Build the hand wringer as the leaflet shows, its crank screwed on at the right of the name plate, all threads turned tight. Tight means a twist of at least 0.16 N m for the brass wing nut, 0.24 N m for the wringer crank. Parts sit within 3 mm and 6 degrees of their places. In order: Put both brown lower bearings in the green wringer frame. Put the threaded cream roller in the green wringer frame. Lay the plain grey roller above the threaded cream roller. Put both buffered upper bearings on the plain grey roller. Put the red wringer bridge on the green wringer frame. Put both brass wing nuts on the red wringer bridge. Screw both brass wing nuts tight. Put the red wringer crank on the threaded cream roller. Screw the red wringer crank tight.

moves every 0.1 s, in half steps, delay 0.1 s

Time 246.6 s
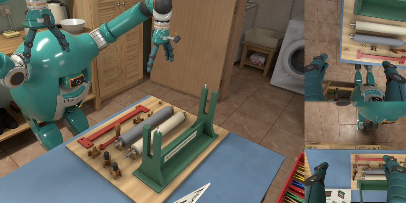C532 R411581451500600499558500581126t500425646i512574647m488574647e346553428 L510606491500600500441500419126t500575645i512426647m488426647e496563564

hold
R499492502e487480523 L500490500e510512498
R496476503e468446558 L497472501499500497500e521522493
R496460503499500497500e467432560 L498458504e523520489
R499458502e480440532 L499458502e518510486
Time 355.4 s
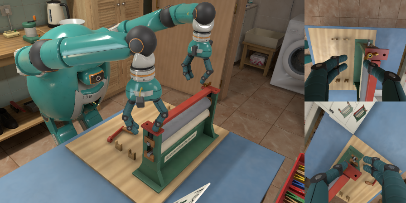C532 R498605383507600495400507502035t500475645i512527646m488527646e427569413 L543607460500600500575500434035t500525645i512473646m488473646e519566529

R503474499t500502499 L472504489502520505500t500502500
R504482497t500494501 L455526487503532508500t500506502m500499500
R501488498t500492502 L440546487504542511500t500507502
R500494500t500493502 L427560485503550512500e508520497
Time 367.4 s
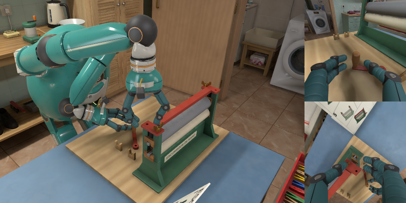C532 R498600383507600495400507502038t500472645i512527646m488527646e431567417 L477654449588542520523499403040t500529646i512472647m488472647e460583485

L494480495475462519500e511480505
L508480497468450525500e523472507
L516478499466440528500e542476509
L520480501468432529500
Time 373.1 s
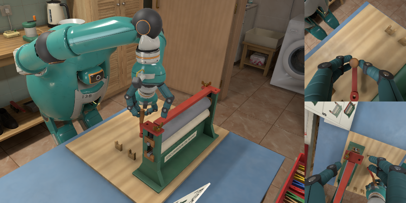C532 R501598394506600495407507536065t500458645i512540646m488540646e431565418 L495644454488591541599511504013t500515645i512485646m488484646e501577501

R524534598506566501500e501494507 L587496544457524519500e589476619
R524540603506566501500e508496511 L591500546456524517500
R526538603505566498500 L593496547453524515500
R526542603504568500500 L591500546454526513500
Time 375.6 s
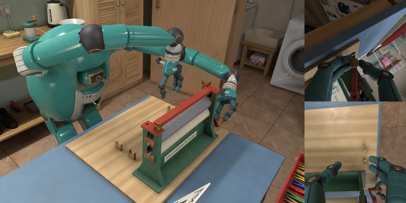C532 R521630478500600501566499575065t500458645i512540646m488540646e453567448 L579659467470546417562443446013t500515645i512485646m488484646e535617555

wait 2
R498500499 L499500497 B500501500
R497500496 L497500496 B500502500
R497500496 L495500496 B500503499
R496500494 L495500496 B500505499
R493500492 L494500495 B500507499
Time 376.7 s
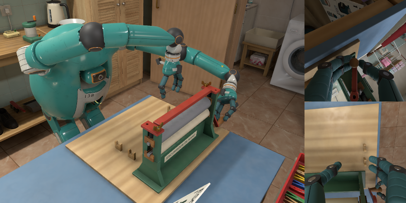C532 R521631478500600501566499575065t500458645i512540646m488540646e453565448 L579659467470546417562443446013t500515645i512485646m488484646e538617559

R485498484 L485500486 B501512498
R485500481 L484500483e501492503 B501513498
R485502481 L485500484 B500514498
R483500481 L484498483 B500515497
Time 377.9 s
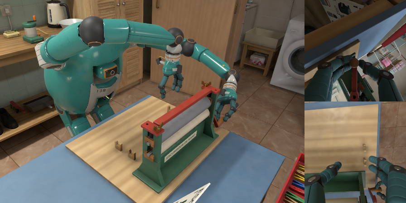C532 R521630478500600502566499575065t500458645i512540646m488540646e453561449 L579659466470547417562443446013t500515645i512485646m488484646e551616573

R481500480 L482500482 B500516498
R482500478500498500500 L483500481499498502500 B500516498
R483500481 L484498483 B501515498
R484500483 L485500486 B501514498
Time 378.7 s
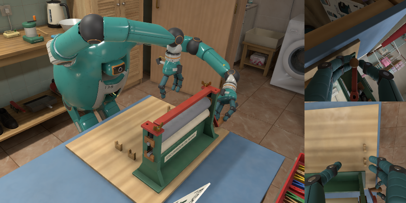C532 R521630478500600501566499575065t500458645i512540646m488540646e453560451 L579658466470546417562443446013t500515645i512485646m488484646e559616579

R489500486 L489502490500498500500 B500510498
R491500491500498500500 L491500491 B500508499
R491500491 L493500492 B500506499
R493500492 L493498492 B500505499
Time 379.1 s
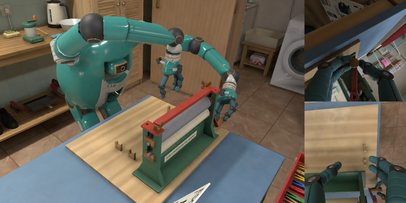C532 R521630479500600501566499575065t500458645i512540646m488540646e453560452 L579659467470546416562443446013t500515645i512485646m488484646e562616580

R496500494 B500504500
L498500499
L500500500
R498500499
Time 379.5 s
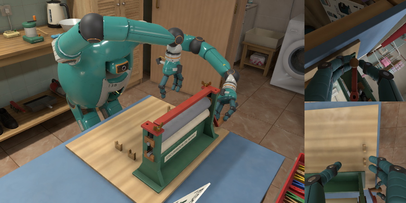C532 R521631479500600501566499576065t500458645i512540646m488540646e453560452 L579659467470546416562443446013t500515645i512485646m488484646e563616581

hold
hold
hold
L503498499
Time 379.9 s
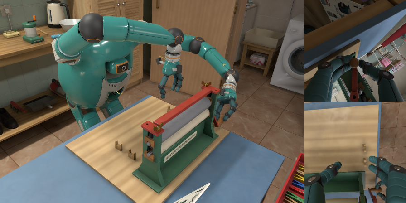C532 R521631479500600501566499575065t500458645i512540646m488540646e453560452 L579659467470546416562443446013t500515645i512485646m488484646e563616581

L504498495498502499500
L506496492498504499500
L511494490498506499500
L512492488496506498500
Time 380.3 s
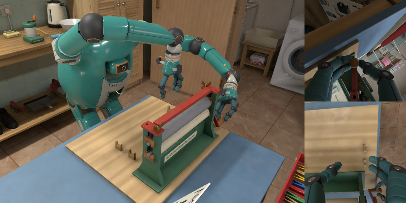C532 R521631479500600501566499575065t500458645i512540646m488540646e453560452 L580658466469546417561442446013t500515645i512485646m488484646e563616579

L512492488496506498500
L508494488498504499500
L505496489498504499500
L501498494i500517493m500520491
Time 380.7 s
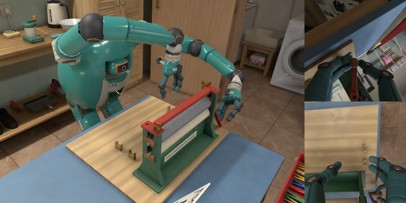C532 R521631479500600501566499575065t500458645i512540646m488540646e453560452 L582657463466544417558441445013t500515645i512485646m488484646e561617573

hold
L498500499
hold
hold
L500500500
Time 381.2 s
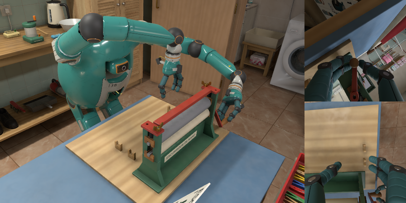C532 R521631479500600501566499575065t500458645i512540646m488540646e453560452 L582657463465544417558440444013t500515645i512485646m488484646e561617572

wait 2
L498500499
L498500499500498500500
L496500498501498498500
L495500497501498498500
L494498495503496499500
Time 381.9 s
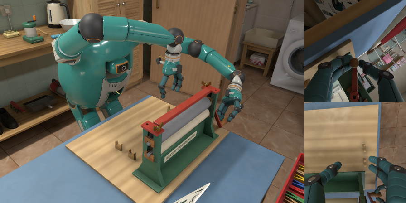C532 R521631479500600501566499575065t500458645i512540646m488540646e453560452 L582657462466544417558440444013t500515645i512485646m488484646e561617572

L495498497504496497500
L496496498
L496496498504498497500
L496496498504498497500
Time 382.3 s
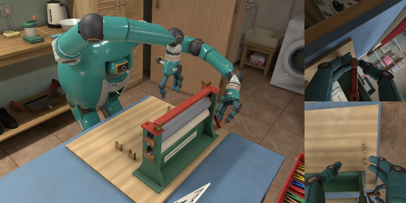C532 R521631479500600501566499575065t500458645i512540646m488540646e453560452 L581657461469546417558440445013t500515645i512485646m488484646e561616573

L495496497501498498500
hold
hold
hold
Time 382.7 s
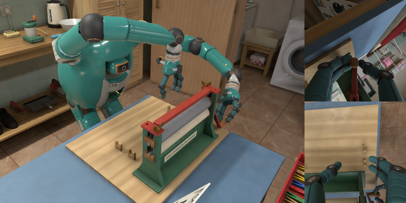C532 R521631479500600501566499576065t500458645i512540646m488540646e453560452 L581656461471548417558440445013t500515645i512485646m488484646e562614574

hold
hold
L499494497495500496500
L502488492488500488500
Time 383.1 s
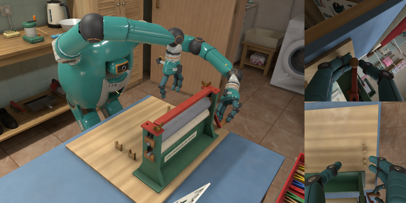C532 R521631479500600501566499575065t500458645i512540646m488540646e453560452 L581656461471548417558440445013t500515645i512485646m488484646e562614574

L507482490480500477500
L509476486473502469500
L510472485468502465500
L509468486466500464500
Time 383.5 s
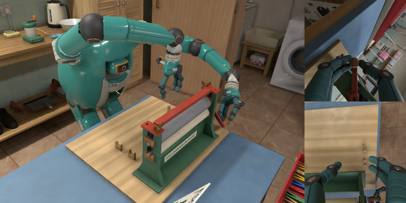C532 R521631479500600501566499575065t500458645i512540646m488540646e453560452 L583653459479539410545422456013t500515645i512485646m488484646e562617577

L505468489468500465500
L503470493471500468500
L500478496479502479500
L499486497486502487500
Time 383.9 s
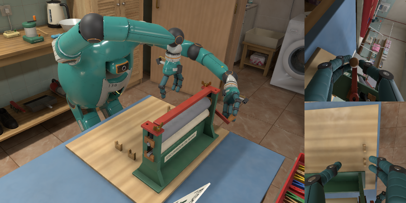C532 R521631479500600501566499575065t500458645i512540646m488540646e453560452 L586647457487524404524407474013t500515645i512485646m488484646e561624580

hold
L496496500
L496498500500500500500
hold
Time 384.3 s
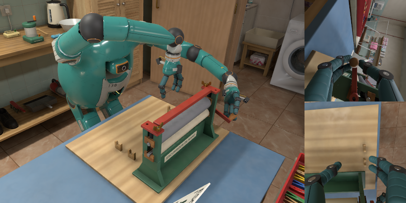C532 R521631479500600501566499575065t500458645i512540646m488540646e453560452 L586646457487520403520405477013t500515645i512485646m488484646e560627580

hold
R496494489500492500500t500501500 Lt500482492i500514494m500515494
R493486472500482500500 Lt500494498i500505499m500505499
R487474449498468499500 Lt500501500i500499500m500499500
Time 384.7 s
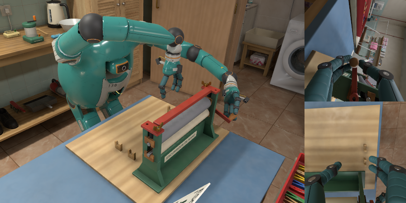C532 R521630477500600501562499578065t500458645i512540646m488540646e452560452 L586646457487521403520405477014t500515645i512485646m488484646e560627580

R482464431499456497500 Lt500502500i500498500m500498500
R477454414499444497500 Lt500503500i500497500m500497500
R476448402498434499500 Lt500504500i500497500m500496500
R474446397496430498500 Lt500510500i500492499m500492500
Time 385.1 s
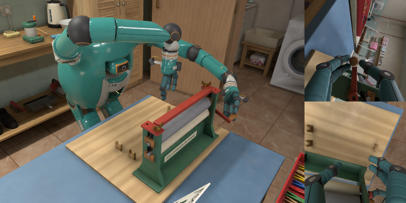C532 R517621461501600500531499595065t500459645i512540646m488540646e445560446 L586646457487520403520405477020t500518646i512481647m488481647e560627580

R476446397496430498500 Li500491499m500494500
R479446397496432500500 L501500503t500506500i500492499
R483450396496432500500 L503500504i500495499m500498500
R500458402496430500500 L509500509i500499500
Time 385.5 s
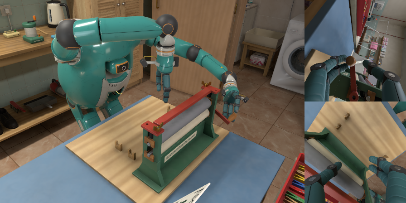C532 R512610438503600499481502598065t500459645i512540646m488540646e437562441 L586646457487521403520405477036t500527646i512471646m488475647e560627580

R520468408496430500500 L515502516t500499500i500503500m500501500
R538488421496438500500 L521504521504496506500t500497499i500502500m500503499
R548506437497448501500 L520508523506494514500t500493498i500504500m500506499
R544528455498460504500 L517510519508492520500t500491497i500505499m500507498
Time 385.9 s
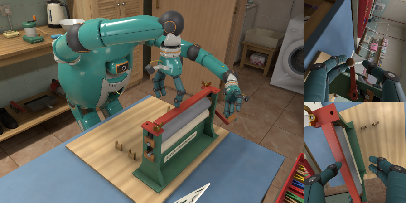C532 R517605419504600499438504578065t500459645i512540646m488540646e444566442 L589646460488522403523406476035t500525645i512472646m488474646e561627582

R536548471500472504500 L513516515514488527500t500502501i500502501m500500501
R521564484502484505500 L510516511516486532500m500497501
R509572495503494504500 L506518510517484535500m500496501
R503572499 L504520506517484533500
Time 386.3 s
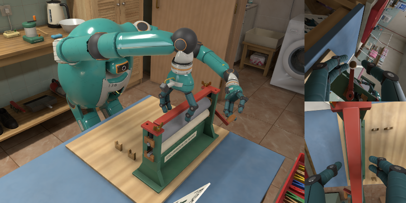C532 R523616414501600501425500566065t500459645i512540646m488540646e459574449 L592650464491529405545415471032t500524645i512475647m488476647e562623585

R500564500500500500500 L503518504517486530500t500501500
R499548502 L496514498513490524500
R499534502 L493510492507494517500
R502520501 L488504488505496509500
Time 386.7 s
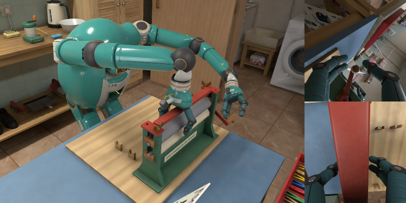C532 R523628414500600501425499566065t500459645i512540646m488540646e456579444 L592653464493537407563430468034t500526646i512475647m488475647e563617585

R500510500 L487502485
L488500488
L491500491
L495500496
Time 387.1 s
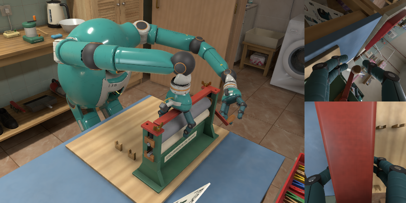C532 R523630414500600501425500566065t500459645i512540646m488540646e455580443 L589654461494538408565432468034t500526646i512475647m488475647e563616583

L499500497
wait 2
Rt500503500i500497500m500497500
Rt500512500i500488500m500488500
hold
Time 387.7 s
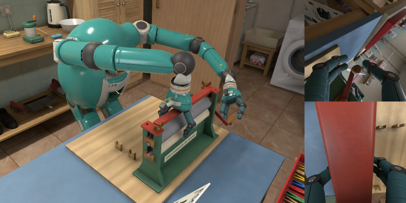C532 R523630414500600501425500566064t500459645i512540646m488540646e455580443 L589654461494538408565432468034t500526646i512475647m488475647e563616582

Rt500512500i500488500m500488500
Rt500512500i500488500m500488500
Rt500511500i500488500m500489500
Rt500505499i500496499m500496500
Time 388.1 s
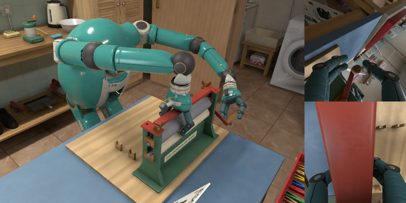C532 R523630414500600501425500566037t500473645i512527647m488527646e455580443 L589654461494538408565432468034t500526646i512475647m488475647e563616582

Rt500512495i500491497m500491497
Rt500512495i500492497
R500500500t500512496i500491498m500492498
hold
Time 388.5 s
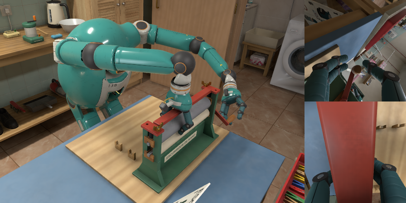C532 R523630414500600501425500566023t500480644i512520645m488520645e455580443 L589654461494538408565432468034t500526646i512475647m488475647e563616582

hold
Rm500493498
Rt500511497 L501498498
Ri500492498 L511480487
L524456474
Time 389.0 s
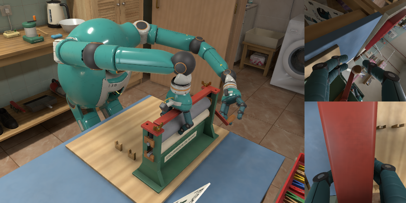C532 R523630414500600501425499566022t500480644i512519646m488519646e455580443 L589654461494538408565432468034t500526646i512475647m488475647e563616582

L528430469
Rt500511496i500491497m500492498 L525412476
Rt500512496i500490497 L508396493m500502500
Rt500513495i500489496m500491497 L489386510e507414519
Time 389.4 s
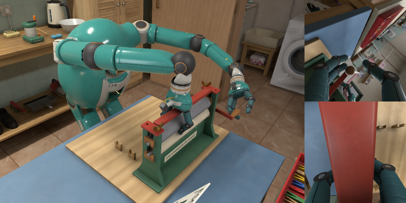C532 R523630414500600501425499566022t500480645i512519646m488519646e455580443 L594640455493538408565432467035t500526646i512475647m488473647e563609575

Rm500490497 L462392533m500503500e508412557
Ri500490496m500491497 L438408555e507414579
Rt500512496 L421442573m500504499
L411466579
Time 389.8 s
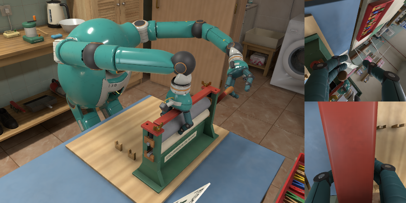C532 R523630414500600501425499566021t500481645i512519646m488519646e455581443 L587618461494538408565431468035t500526646i512475647m488473647e564591586

L408498580m500508499
Ri500490497 L409522578500502504500m500510498
L414550567m500511498
L427574556m500509497
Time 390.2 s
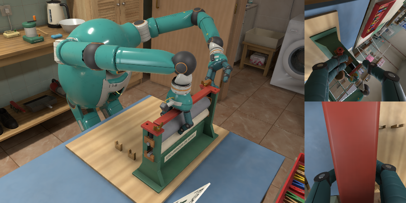C532 R523630414499600502425498566022t500482645i512520646m488520646e455580443 L570620477495537407564430468036t500526646i512475647m488472648e562581604

L462612533m500504499
L493628505m500498501
L521620479m500496501
L541600460
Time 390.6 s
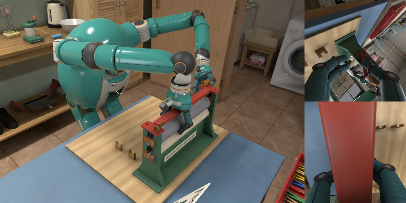C532 R523630414500600501425499566021t500481645i512519646m488519646e455580443 L560641485493538408565432467032t500526646i512475647m488479646e563589608

Rt500511496i500491497m500492498 L563576444500500500500
L579554432
L590522424m500499500
L590492419
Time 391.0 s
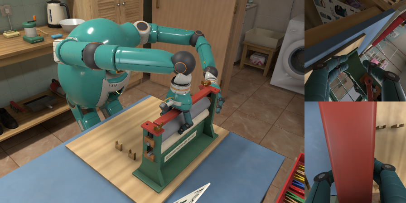C532 R523630414500600501425499566021t500481645i512519646m488519646e455581443 L573658474493538408566432467034t500526646i512475647m488476647e564616599

Rt500510496 L583456425
Rm500493498 L574428434499498497500
L556400449
Rm500492498 L534384467
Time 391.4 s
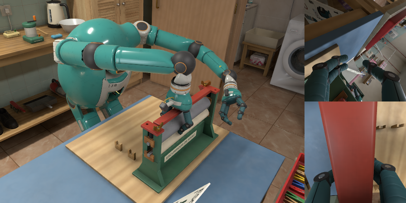C532 R523630414500600501425499566021t500481645i512519646m488519646e455580443 L591651458493538408566432467034t500526646i512475647m488475647e562621579

L504378495
L480380519
L455396543
L434418559
